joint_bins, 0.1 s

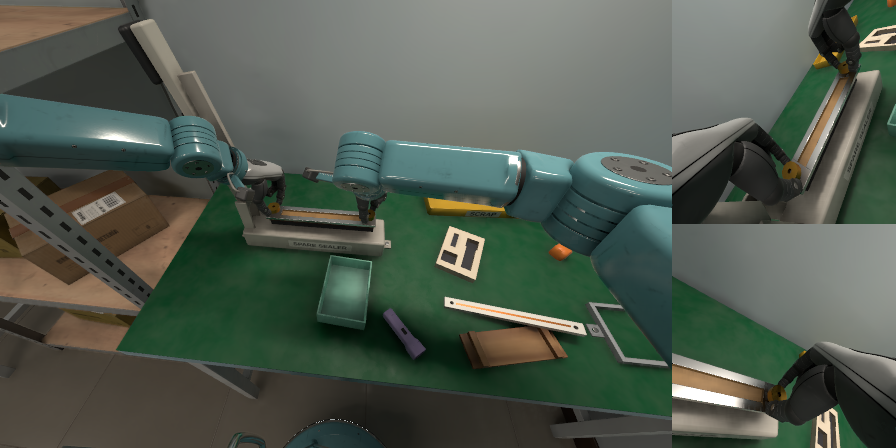R joints 91 13 -91 92 47 -99 105, 549 -49 111, -1 0 -100, 88 -47 0, 11, tips 15 28 125, 15 66 126, 6 43 74. L joints 116 41 -124 102 71 -35 46, 561 166 111, 0 0 -100, -88 47 0, 13, tips 15 -26 124, 15 -65 126, 7 -43 74. Torso joints 281. Base. Camera 156 4 514, 66 3 -75, 5 -100 0

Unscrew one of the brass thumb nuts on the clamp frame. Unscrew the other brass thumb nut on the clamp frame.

129 137 127 138 126 143 109 0 129 133 126 129 122 126 128 128 128 126 126 133 133 111 109 165 0 129 123 125 129 133 126 128 128 128 128 128 128 128
